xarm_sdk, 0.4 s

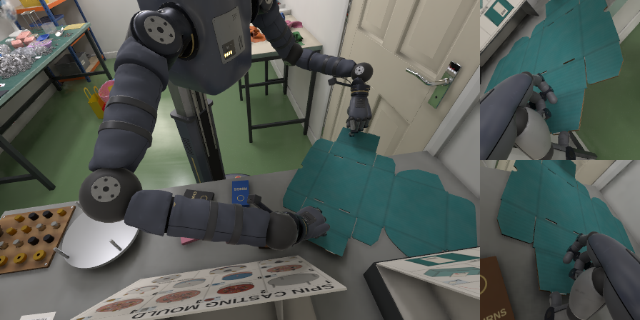R 474 -243 21, 4 9 -100, 33 94 10, 29, tips 15 16 107, 16 76 107, 6 43 74, -10 41 66, -21 39 59. L 472 235 21, 3 -9 -100, -35 93 -10, 28, tips 15 -17 107, 16 -76 108, 6 -43 74, -10 -41 66, -22 -39 60. Base. Camera 528 -569 634, -42 56 -71, 85 53 -9
right.set_servo_cartesian([473.9, -242.7, 21.0, 174.4, 0.4, 160.4])
right.set_gripper_position(252)
right.move_thumb(15.0, 16.3, 107.4)
right.move_index(16.2, 76.1, 107.3)
right.move_middle(6.2, 43.5, 73.9)
right.move_ring(-9.9, 40.5, 66.1)
right.move_little(-21.3, 39.0, 59.3)
left.set_servo_cartesian([471.6, 235.4, 21.3, -174.3, -0.1, -159.4])
left.set_gripper_position(246)
left.move_thumb(15.3, -17.0, 107.0)
left.move_index(16.4, -76.0, 107.7)
left.move_middle(6.3, -43.5, 74.0)
left.move_ring(-10.0, -40.6, 65.8)
left.move_little(-21.6, -39.4, 59.5)
base.move(0.0, 0.0, 0.0)

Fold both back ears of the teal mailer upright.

right.set_servo_cartesian([473.5, -237.3, 21.0, 174.0, 0.2, 160.4])
right.set_gripper_position(105)
right.move_thumb(18.0, 21.4, 104.3)
right.move_index(16.0, 75.9, 107.2)
right.move_middle(6.2, 43.5, 73.8)
right.move_ring(-9.5, 40.5, 66.7)
right.move_little(-20.8, 38.9, 60.0)
left.set_servo_cartesian([470.9, 230.2, 21.4, -173.9, -0.4, -159.4])
left.set_gripper_position(207)
left.move_thumb(17.6, -21.1, 104.7)
left.move_index(16.2, -76.2, 108.1)
left.move_middle(6.9, -43.5, 74.2)
left.move_ring(-10.1, -40.9, 66.0)
left.move_little(-21.4, -39.5, 59.5)
base.move(0.2, 0.0, 0.0)
